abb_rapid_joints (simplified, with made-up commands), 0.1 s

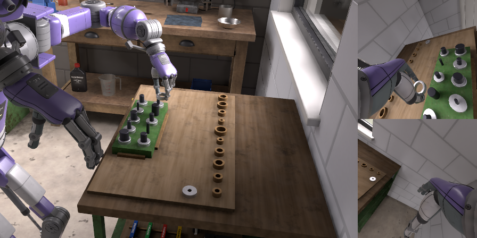R joints 28 116 21 112 104 -66 32, 457 -337 326, 0 0 -100, 100 0 0, 96, tips 15 -12 123, 21 106 124, 4 106 125, -13 107 122. L joints 111 84 -83 116 94 -54 -8, 461 293 122, 0 1 -100, -78 63 0, 22, tips 15 -21 124, 14 -70 125, 6 -46 62, -11 -43 56. Torso joints 414. Base. Camera 742 -783 690, -17 84 -51, 97 22 4
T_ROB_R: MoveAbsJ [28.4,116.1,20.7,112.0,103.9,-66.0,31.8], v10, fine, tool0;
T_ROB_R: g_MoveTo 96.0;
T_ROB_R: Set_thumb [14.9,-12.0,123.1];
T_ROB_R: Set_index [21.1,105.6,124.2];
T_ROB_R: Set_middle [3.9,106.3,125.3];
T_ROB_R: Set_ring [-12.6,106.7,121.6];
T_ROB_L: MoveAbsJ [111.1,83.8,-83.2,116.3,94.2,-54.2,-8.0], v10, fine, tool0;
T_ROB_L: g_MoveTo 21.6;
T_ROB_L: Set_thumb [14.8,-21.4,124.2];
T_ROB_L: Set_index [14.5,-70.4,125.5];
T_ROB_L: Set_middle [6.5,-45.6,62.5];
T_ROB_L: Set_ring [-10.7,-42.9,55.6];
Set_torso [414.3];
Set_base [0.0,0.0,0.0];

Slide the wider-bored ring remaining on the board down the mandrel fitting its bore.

T_ROB_R: MoveAbsJ [28.7,116.2,20.9,111.9,104.1,-66.3,31.7], v20, fine, tool0;
T_ROB_L: MoveAbsJ [115.2,83.6,-87.3,117.5,94.4,-53.8,-7.2], v200, fine, tool0;
T_ROB_L: g_MoveTo 6.2;
T_ROB_L: Set_thumb [15.8,-39.1,120.2];
T_ROB_L: Set_index [17.0,-52.9,121.3];
T_ROB_L: Set_middle [6.5,-45.6,62.4];
Set_torso [412.4];
